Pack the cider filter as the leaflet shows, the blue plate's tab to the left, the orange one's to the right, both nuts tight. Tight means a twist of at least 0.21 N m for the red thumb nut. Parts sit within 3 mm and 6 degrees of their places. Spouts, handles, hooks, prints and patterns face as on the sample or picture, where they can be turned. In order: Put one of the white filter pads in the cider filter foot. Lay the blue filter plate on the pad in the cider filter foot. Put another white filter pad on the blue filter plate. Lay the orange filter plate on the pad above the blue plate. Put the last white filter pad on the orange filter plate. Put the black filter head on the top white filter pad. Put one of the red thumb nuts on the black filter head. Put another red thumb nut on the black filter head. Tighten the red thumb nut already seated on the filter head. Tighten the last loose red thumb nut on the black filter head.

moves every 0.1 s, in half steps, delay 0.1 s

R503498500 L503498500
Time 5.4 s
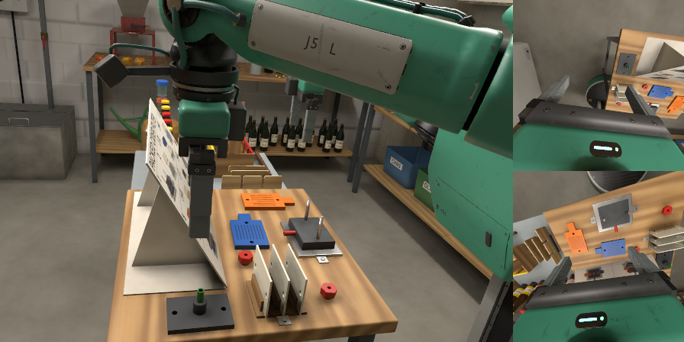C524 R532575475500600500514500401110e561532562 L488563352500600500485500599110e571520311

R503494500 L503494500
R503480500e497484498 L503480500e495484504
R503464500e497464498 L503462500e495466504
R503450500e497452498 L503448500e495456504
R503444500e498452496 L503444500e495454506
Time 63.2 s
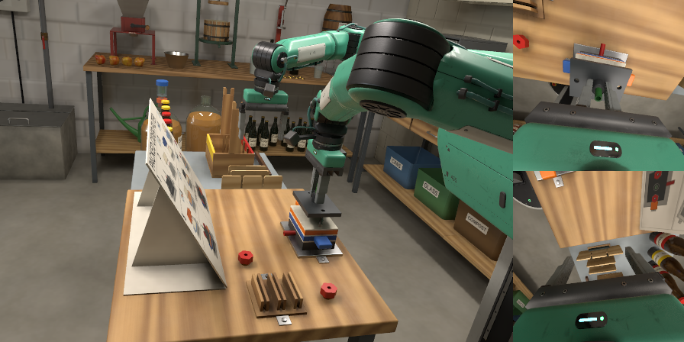C524 R513594515500600501402500480100e579530579 L547609459500600502478498598023e545520372

hold
L502504497
L502510497499500502500
L501518498
L501522498
L503522500
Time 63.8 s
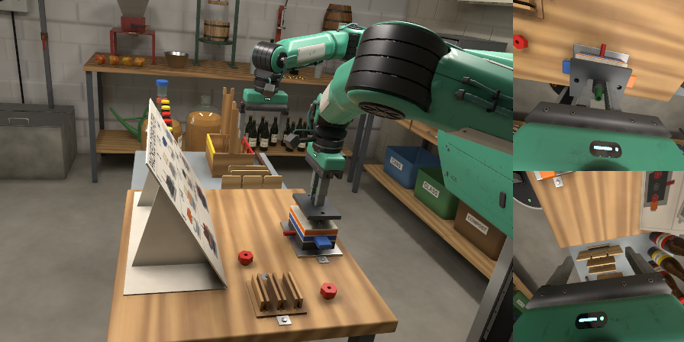C524 R513594515500600501402500480100e579530579 L547611458499600501478499597023e545521372

L503520500
L503514500
L501506498
hold
hold
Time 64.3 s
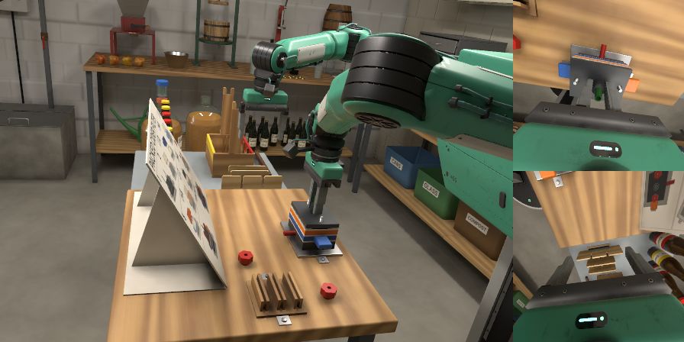C524 R513594515500600501402500480100e579530579 L547616459500600501478499598023e544524373

hold
R502502484
R501506468
R500516440 L502500497
R497524413500502500500e437480458 L502500497500500500513
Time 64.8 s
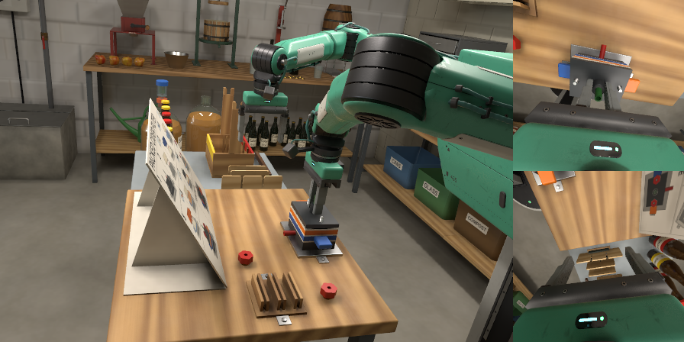C524 R513596511500600501402500480100e577529578 L547616459499600501478499598023e544524373

R497530390e418476439
R496534378499502502500e410480426 L501496498
R497536373499502502500 L503484500
R497536373500502500460 L504468498
R497536373500502500460 L505444494e507464490
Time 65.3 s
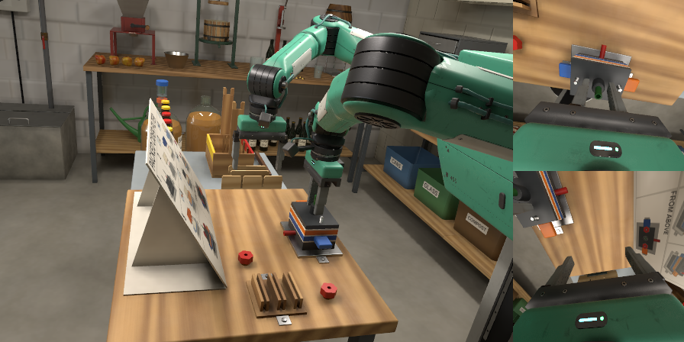C524 R511605481500600501402500481100e556524561 L547614459499600501478499598036e544523373

R495536372499502502460 L510428483
R495536372499502502477e428510392 L520436453
R496536370499502502500e434514384 L529458417
R496538370500502500500e443520383 L538476389
R495536379500502500500e454530391 L542486377
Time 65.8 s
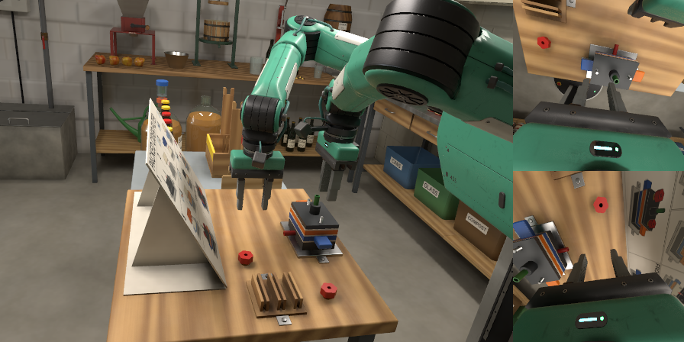C524 R508615448500600501401500483046e535526533 L551600446499600501478499598036e547513362

R496536408499502502500e468528412 L546490375
R499536434 L547488373
R499532467 L546490375
R501528488 L543490378e557490380
R500518500 L541492388e561492391
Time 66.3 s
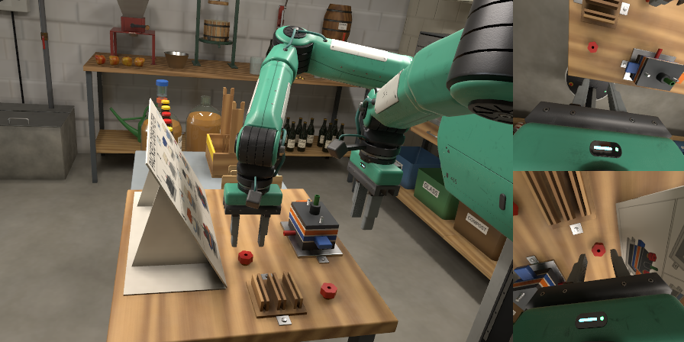C524 R507625429500600501401500484046e527532512 L562598413499600502478498598036e555508331

R502508501 L534494411
L522496444
L510498473
L503498492
hold
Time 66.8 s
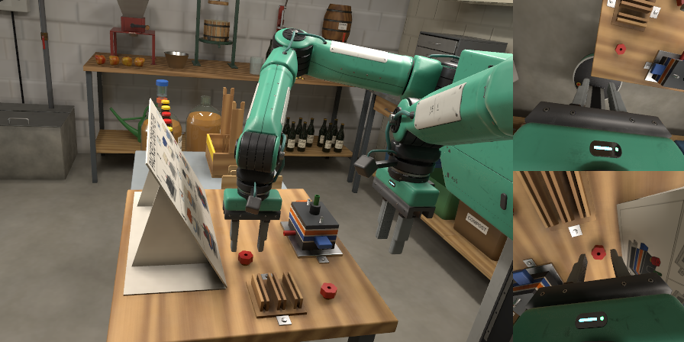C524 R507627429500600501401500484046e527534512 L567597396499600501478498598036e567507311

hold
hold
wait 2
R502500504 L502500504
L501500506
hold
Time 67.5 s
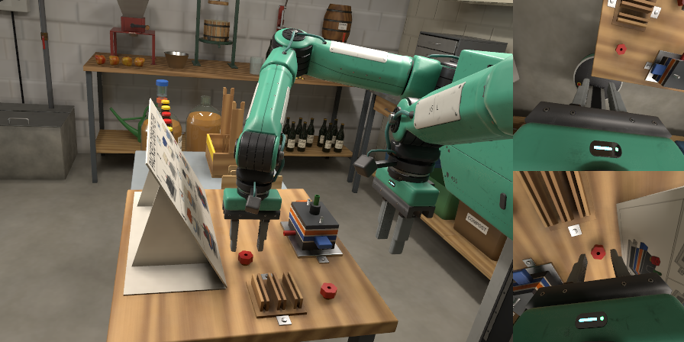C524 R507627430500600501401500484046e527534512 L567597397499600501478499598036e567507311

R502498501
hold
hold
R502504501
R502512501498502499500
R502522501
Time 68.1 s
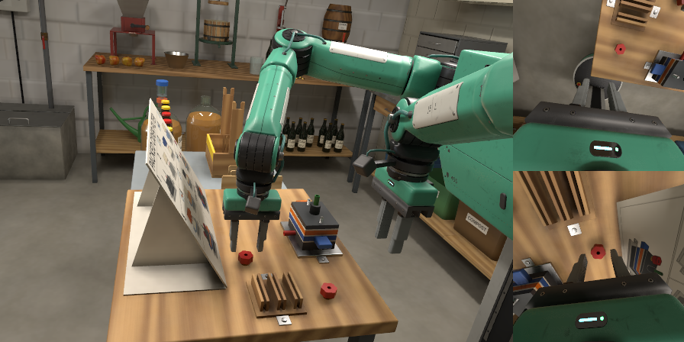C524 R507628430500600501401500484046e527534512 L567597397499600501478499598036e567507311

R502528501
R503526502
R502516501
R502506501
hold
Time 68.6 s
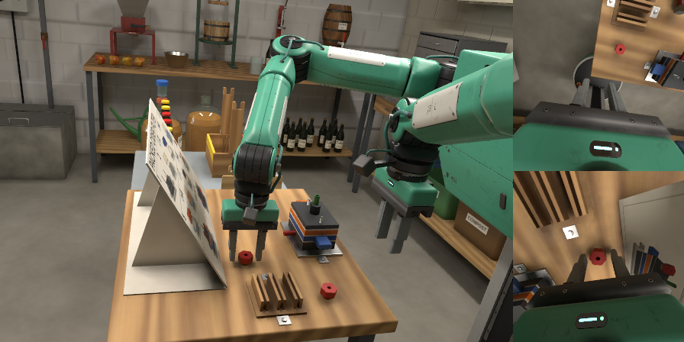C524 R507634430500600500401500485046e526538512 L567597397499600501478499598036e567507311

hold
R503498500500500500460
R503498500500500500460
R502498501500500500462
hold
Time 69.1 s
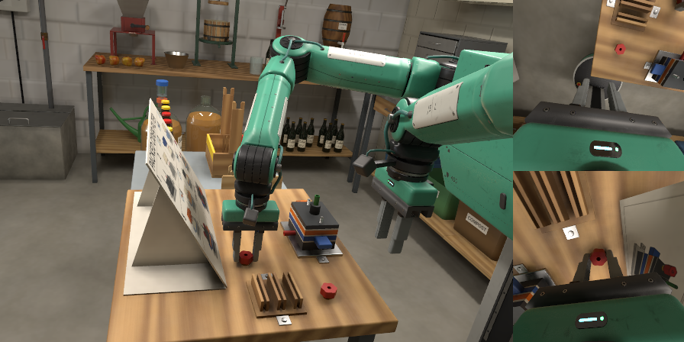C524 R507634430500600500401500485030e526538512 L567597397499600501478499598036e567507311

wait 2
R503488500 L495508504
R503476500 L484522511498498499500
R503456502500496500500 L467544521498496499500
R508444509500486500500 L450564530499494502510
R522448524500460500500 L441580536499494502500e451550549
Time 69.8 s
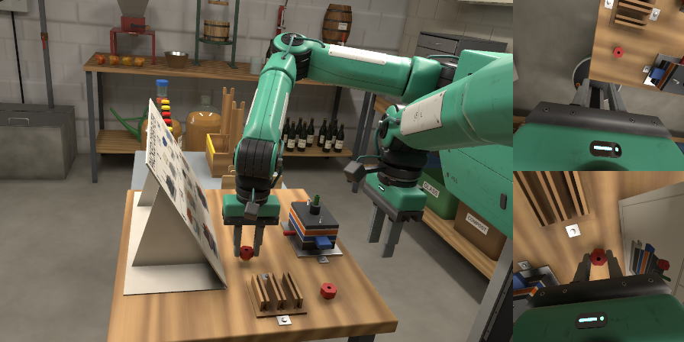C524 R507629430500600500401500484030e527536513 L563602399500600500477500597036e563510314

R536460539500434500500 L440586538500494500500e453556553
R546466549500416500500e518478553 L450578530500496500500
R549468551500410500500e521476555 L467564521
R549470551500408500500e522482554 L486544509500498503500
R549472551501406498500e524484555 L499530502
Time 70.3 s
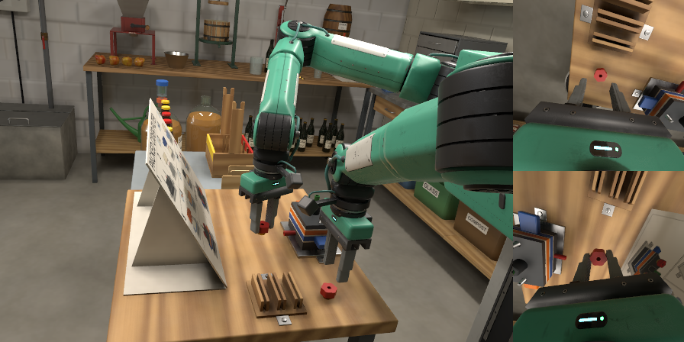C524 R516619440500600500427500432030e531529525 L550622407500600500473500596046e553523326

R549472551501406498500 L500514500
R550472550500406500500 L501508498
R549472549500408500500
R549472551502406501500e532488551
R547470550502406501500e535484551
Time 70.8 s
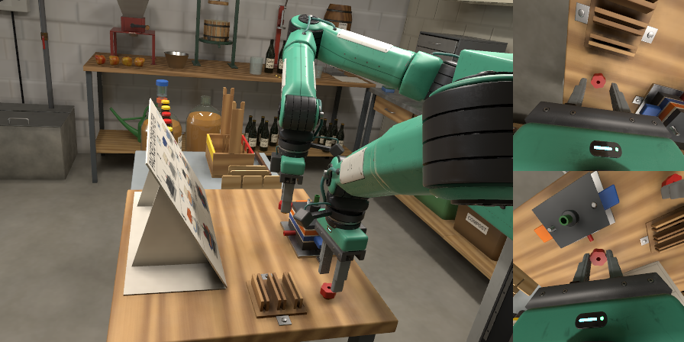C524 R529612453500600499503499400030e539525540 L549627408500600500472500596046e552526327

R547472550502408501500e537488550
R547472550501410498500e541492553
R545474546501412498500e540496550
R537486537500430500500e533502537
R527498525502452501500
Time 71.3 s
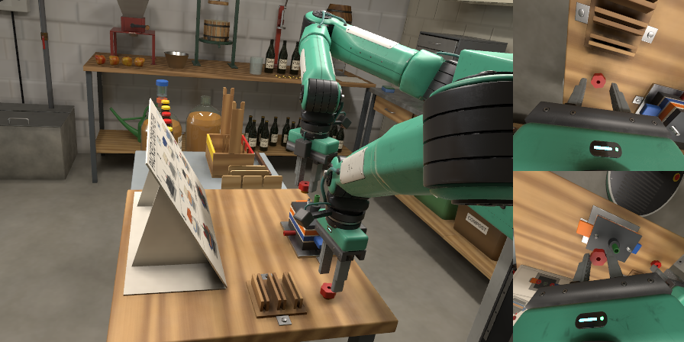C524 R541605466500600500575500434030e550522554 L549627408500600500472500596046e552526327

R513510512502474501500
R506516502
R501512498
R501504498
L503498500
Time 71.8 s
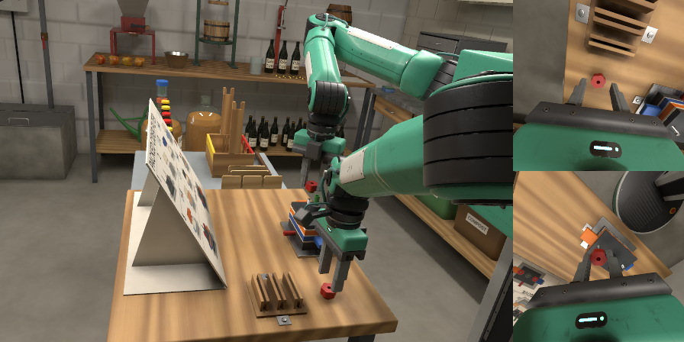C524 R544607470500600500589500454030e552524557 L549627408500600500472500596046e552526327

R504500498
hold
hold
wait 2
L502498497
R502496497
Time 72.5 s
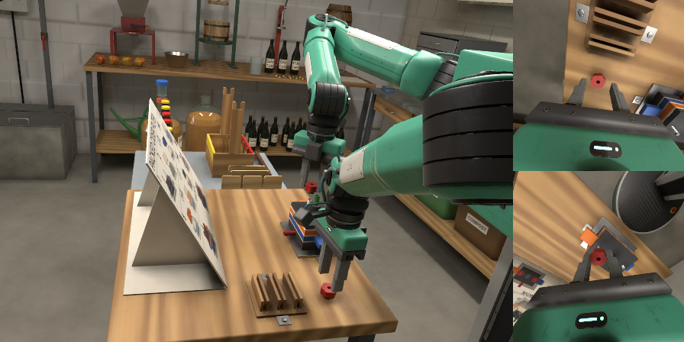C524 R544607470500600500588500453030e552524557 L549627408500600500472500596046e552526327

hold
R502498497
hold
hold
R503502500 L504504498
R503508500 L504512498
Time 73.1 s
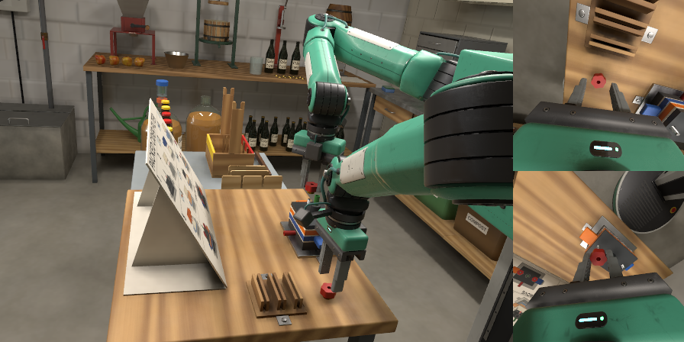C524 R544607469500600500588501453030e552524557 L549627408500600500472500596046e552526327

R503514500 L504524501
R501520498 L504530501
R501522498 L503526500
R501518498 L503518500500500500460
R503512500 L503508500500500500460
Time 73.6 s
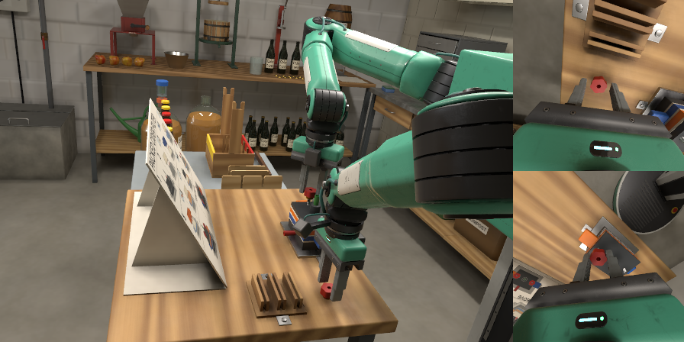C524 R544612469500600500588500453030e551527557 L550632408500600500472500596046e551531328

R503506500501500498500 L503502500500500500460
L501498498500500500490
L501498498500500500490
L501498498500500500490
hold
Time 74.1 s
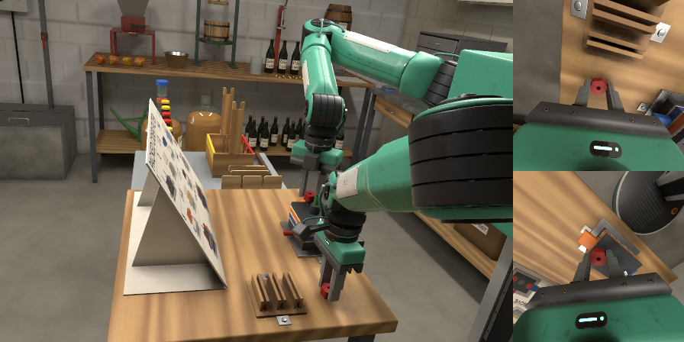C524 R544614469500600501588500453030e550528556 L550634408500600500472500596030e550531328

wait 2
R501502498500528500500
R501506498500558500500e497502498
R503504500500590500500
R503502500500610500500
R503502500500622500500e500510500
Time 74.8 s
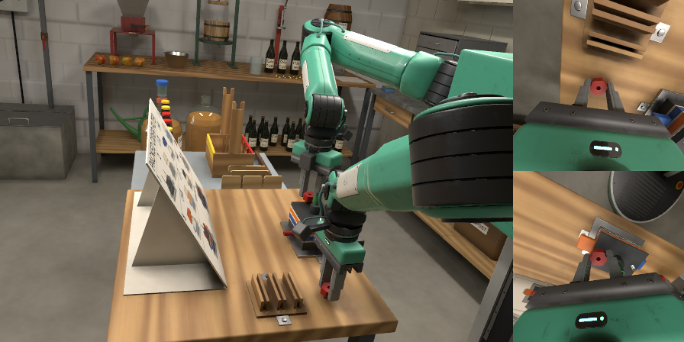C524 R544614470501600501566500425030e550528556 L550634408500600500472500596030e550531328

R503502500502622501500
R503502500502622501500
R503502500502622501500e499508502
R503502500502624501500
R503502500502624501500e497506498
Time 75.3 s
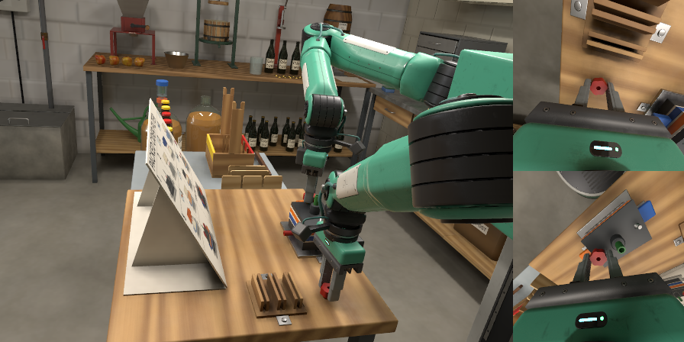C524 R544614470501600500462500407030e551530557 L550634408500600500472501596030e550532328

R504502498502624501500
R504502498502624501500
R504502498500624500500e498508496
R504502498500622500500
R504502498500620500500
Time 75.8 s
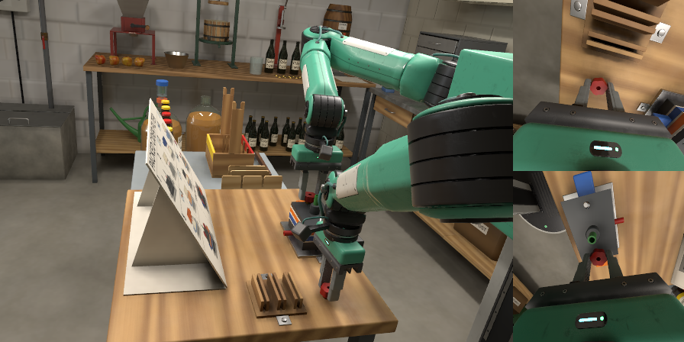C524 R544614470500600500400500494030e551532558 L550634408500600499472501596030e550531328

R502502497500622500500e497508498
R502502497500622500500
R502502497500624500500
R502502497500624500500e498510499
R502502497500622500500
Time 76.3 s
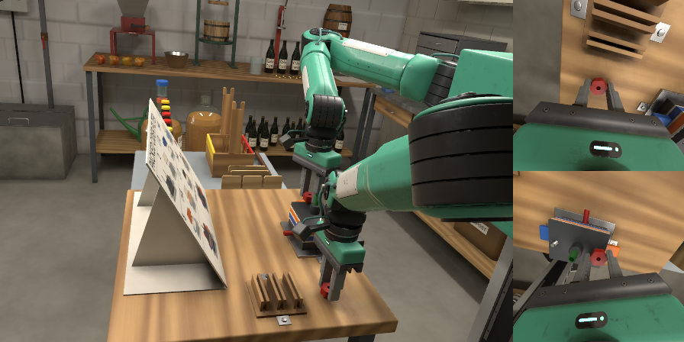C524 R544614470500600500449500586030e551535558 L550634408500600499472501596030e550531328

R502502497500622500500
R502502497500622500500e499510502
R502502497500622500500
R502502497500620500500e497504498
R502502497500606500500
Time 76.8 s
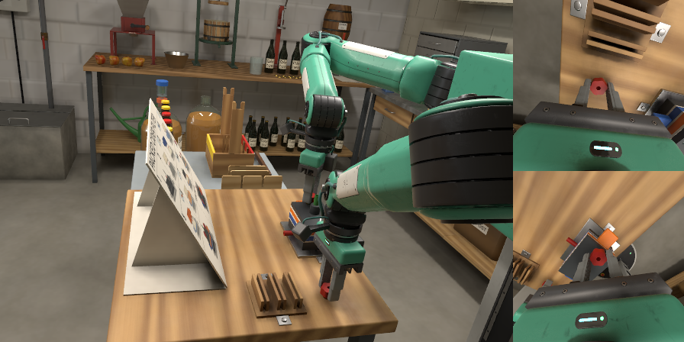C524 R544614470500600500555500584030e551537559 L550634408500600499472501596030e550532328

R502502497500586500500
R502500497500550500500
R502500497500520500500
hold
hold
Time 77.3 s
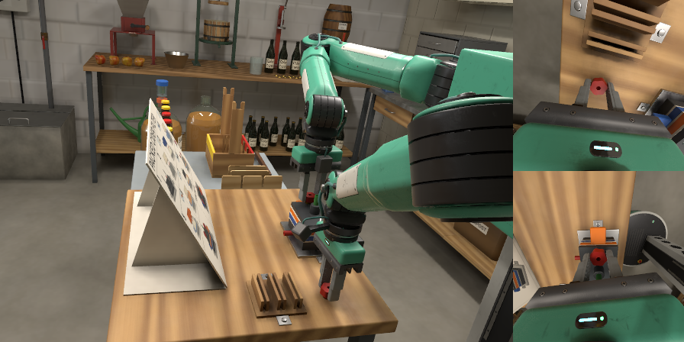C524 R544614470500600501594500535030e551538559 L550634408500600499472501596030e550531328

R502500497500498500510
R502500497500498500508
hold
hold
R503496500500496500500
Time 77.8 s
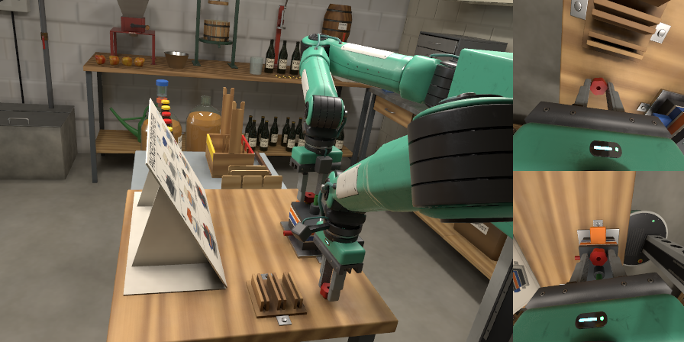C524 R544615469500600501594500535038e551538559 L550634408500600500472501596030e550531328

R503488500500484500500
R503478500500464500500
R501482498500434500500e500484497
R501492498500408500500e498488493
R501498498500396500500e498494499
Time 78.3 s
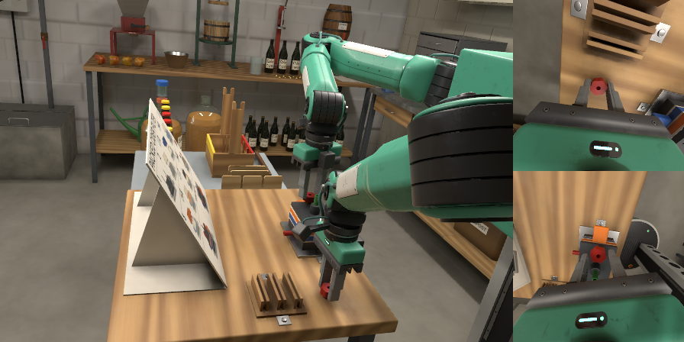C524 R544612469500600500581500559038e552536559 L550634408500600499472501596030e550531328

R504498498500392500500
R503498500500392500500
R503498500500392500500e498492496
R501498498500394500500
R502498497500392500500
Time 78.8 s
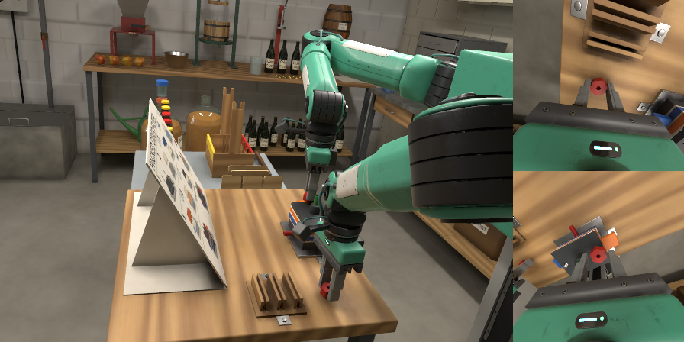C524 R544612470500600501498499600038e551535559 L550634408500600499472501596030e550531328

R504498498500392500500e498496499
R503498500500392500500
R503498500500394500500e498492496
R501498498500392500500
R501498498500392500500
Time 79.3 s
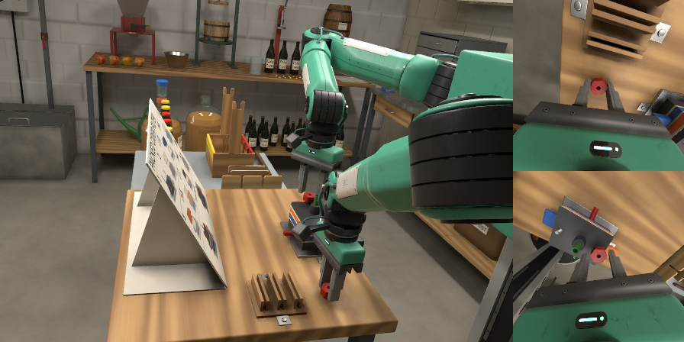C524 R544612469500600501416500555038e551533558 L550634408500600499472501596030e550531328

R503500500500392500500e498494496
R503498500500394500500
R502498497500394500500
R504498498500392500500e498496496
R503498500500394500500
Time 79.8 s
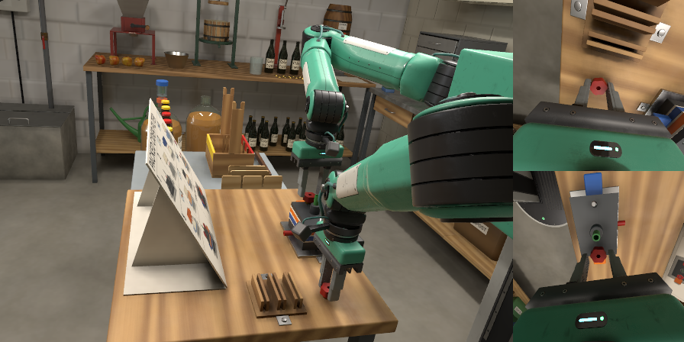C524 R544612469500600501408500461038e551532558 L550634408500600500472501596030e550531328

R503498500500394500500
R501498498501392498500e496494495
R501498498501392498500
R501498498500392500500
R503498500500392500500e500494500
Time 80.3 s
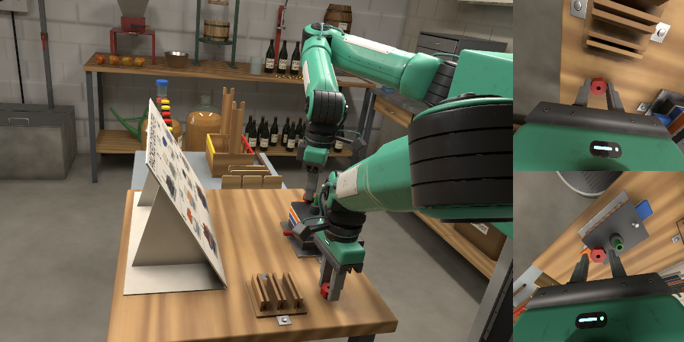C524 R544612469500600501480501402038e551531557 L550634408500600499472501596030e550531328

R503498500500394500500
R501498498500394500500e498492499
R501498498500394500500
R501498498500392500500
R503502500500396500500e498494496
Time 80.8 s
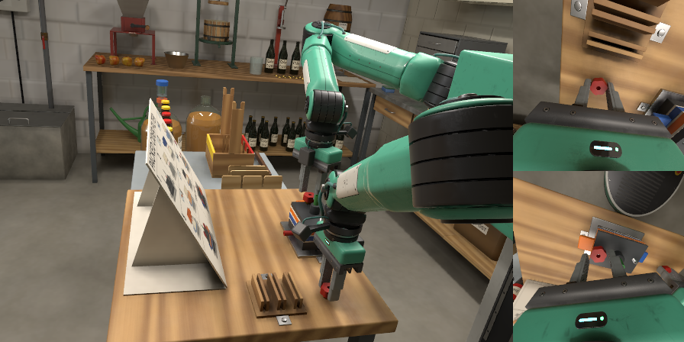C524 R544611469500600500570500429038e551529557 L550634408500600500472501596030e550531328

R503512500500420500500
R504520498500448500500
R502516497500474500500
R501504498500490500500
hold
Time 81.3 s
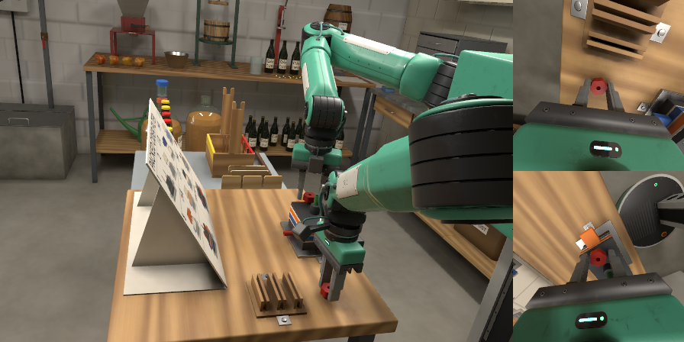C524 R544615469501600500599499483038e550530557 L550634408500600500472501596030e550532328

R503498500502500501462
hold
hold
hold
R501498498500508500500
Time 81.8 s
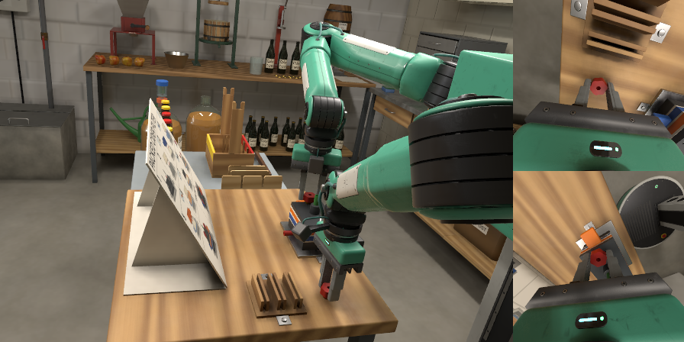C524 R544615470500600501599500484030e550530557 L550634408500600500472501596030e550532328

R501498498500540500500
R501498498500576500500
R501498498500600500500e498502499
R501498498500608500500
R501498498502610501500
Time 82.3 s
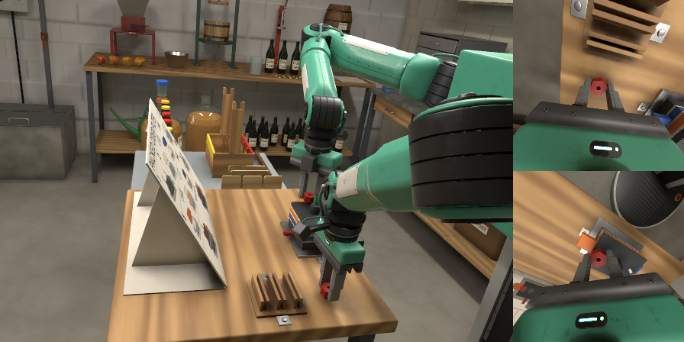C524 R544615470500600500575500433030e550531557 L550633408500600499472501596030e550531328

R501498498502612501500
R502498497500612500500e500506503
R502498497502612501500
R504498498502610501500
R502498497500612500500e498504499
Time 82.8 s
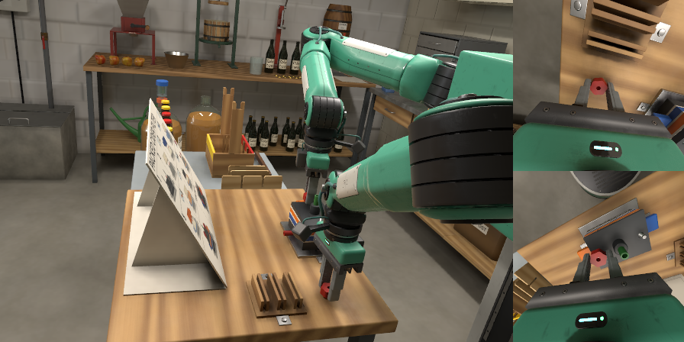C524 R544615470500600500483500401030e550533557 L550634408500600499472501596030e550532328

R502498497500612500500
R502498497502610501500
R502498497502610501500
R502498497500612500500e500506503
R502498497500612500500
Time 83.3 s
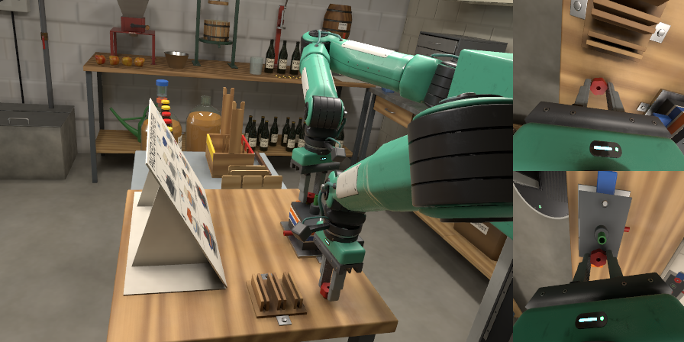C524 R544615470500600500408500461030e551535558 L550634408500600499472501596030e550531328

R502498497500612500500
R502498497500610500500e498506499
R502498497500612500500
R502498497500612500500
R502498497500610500500e498506496
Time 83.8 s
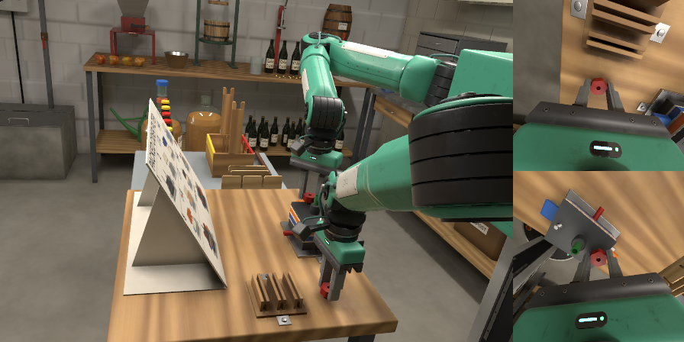C524 R544615470500600500418500557030e551537559 L550634408500600499472501596030e550531328

R502496497500612500500
R502496497500612500500
R502496497500612500500e500508503
R502496497500610500500
R502496497500606500500
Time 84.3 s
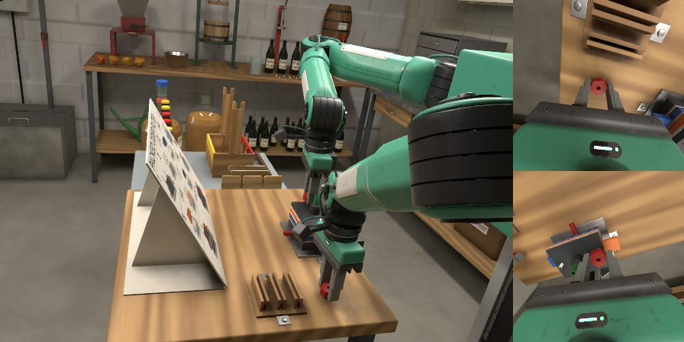C524 R544615470500600500505500600030e551539559 L550634408500600499472501596030e550531328

R502496497500596500500e498504496
R502496497500562500500
hold
hold
hold
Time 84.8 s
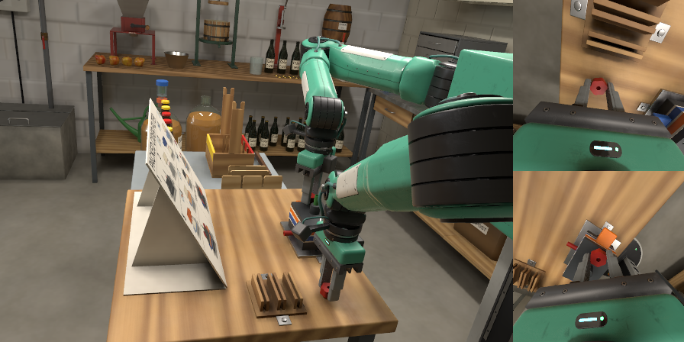C524 R544615470500600500557500582030e551540559 L550634408500600499472501596030e550531328

R502496497500500500510
R502496497500500500508
hold
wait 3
R503498500
hold
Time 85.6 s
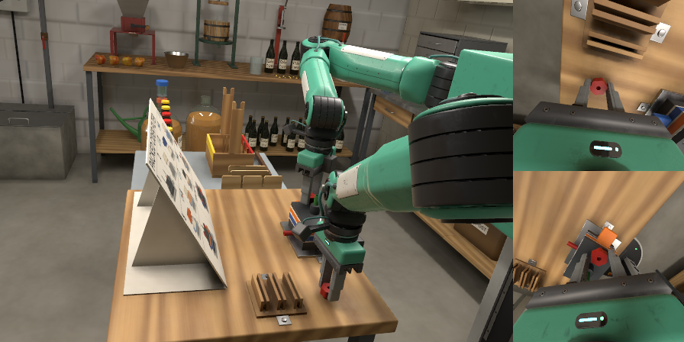C524 R544615469500600500557500582038e551540559 L550634408500600500472500596030e550531328

R503492500500490500500
R503482500500474500500
R503478500500448500500
R503486500500418500500
R502496497500398500500e497490498
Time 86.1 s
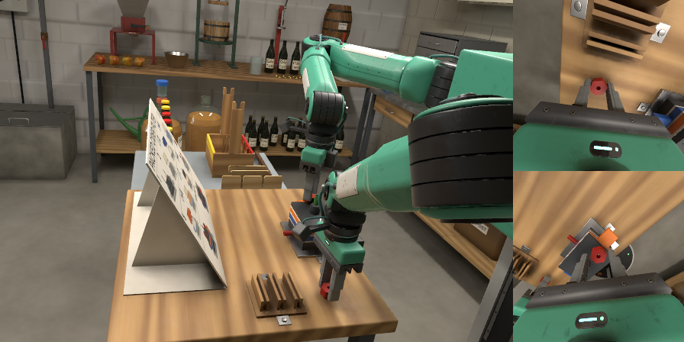C524 R544612470500600500533500594038e552539560 L550634408500600500472501596030e550531328

R501500498500392500500
R501498498500390500500
R503498500500390500500e498492496
R503498500500390500500
R501498498500388500500
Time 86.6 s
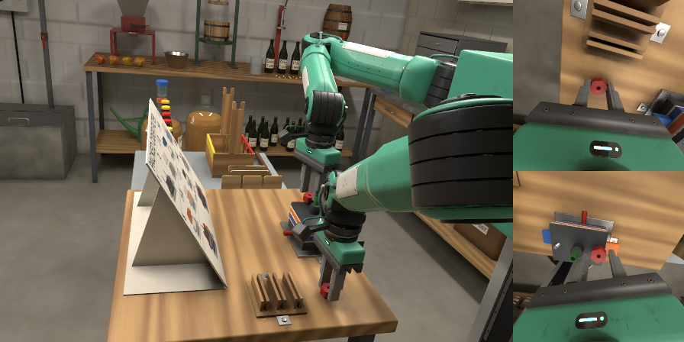C524 R544612470500600500440500580038e552537559 L550634408500600499472501596030e550531328

R502498497500388500500e497496498
R504498498500392500500
R504498498500390500500e496492495
R501498498500390500500
R501498498500388500500
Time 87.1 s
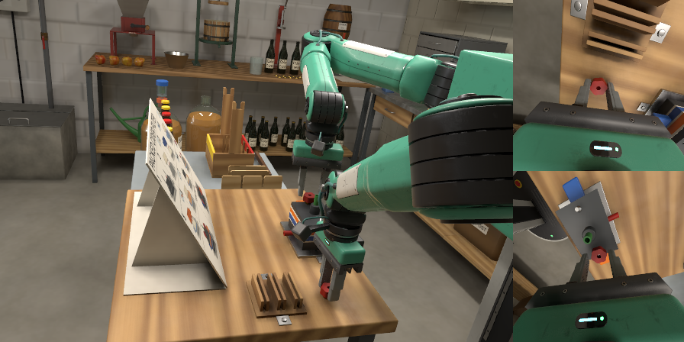C524 R544612469500600501400500492038e551535559 L550634408500600500472501596030e550531328

R503498500500390500500e498494496
R503498500500390500500
R501498498500390500500
R503498500500388500500e500494497
R503498500500390500500
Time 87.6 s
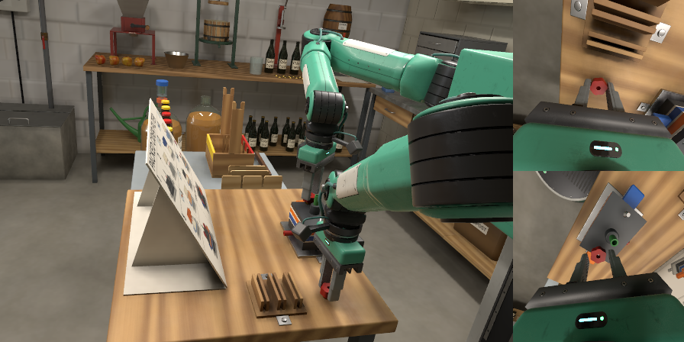C524 R544612469500600501454501411038e551534558 L550634408500600500472501596030e550531328

R502498497500392500500e496492495
R502498497500390500500
R501498498500390500500
R503498500501390498500e498494499
R503504500500406500500
